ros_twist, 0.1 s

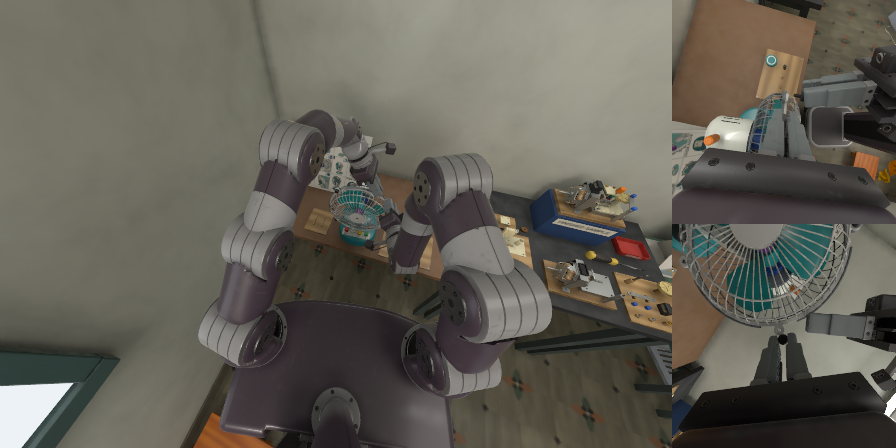R 479 -113 320, 97 10 -23, 10 70 71, 12. L 522 -68 340, -7 -49 -87, -99 15 -1, 8. Base. Camera 10 8 896, 55 7 -84, 12 -99 0

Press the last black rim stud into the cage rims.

right_twist: {linear: {x: 0.002, y: 0.004, z: -0.006}, angular: {x: 0.00, y: 0.00, z: 0.00}}
right_gripper: {position: 0.000}
left_twist: {linear: {x: 0.000, y: 0.000, z: 0.000}, angular: {x: 0.00, y: 0.00, z: 0.00}}
left_gripper: {position: 0.000}
cmd_vel: {linear: {x: 0.000, y: 0.000}, angular: {z: 0.00}}
